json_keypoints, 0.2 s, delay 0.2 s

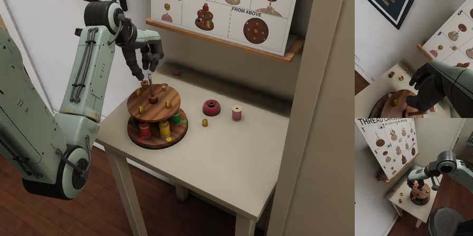R 497 253 182, 2 -5 -100, 93 36 0, 27, tips 19 33 148, 31 79 150, 8 79 150, -13 49 80. Camera 41 -454 800, 44 56 -70, 73 -67 -8
{"arm": {"points": [494.4, 259.4, 301.7, 474.8, 244.5, 181.9, 518.9, 261.8, 181.9], "thumb": [19.5, 32.7, 148.3], "index": [31.0, 79.4, 149.8], "middle": [7.9, 79.0, 149.7], "ring": [-13.3, 48.6, 79.6]}}

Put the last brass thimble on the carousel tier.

{"arm": {"points": [537.4, 225.3, 303.8, 522.8, 206.6, 183.8, 560.0, 235.6, 184.0], "thumb": [19.8, 32.9, 148.1], "index": [31.0, 79.5, 149.8], "middle": [7.9, 79.0, 149.6], "ring": [-13.4, 48.1, 79.2]}}
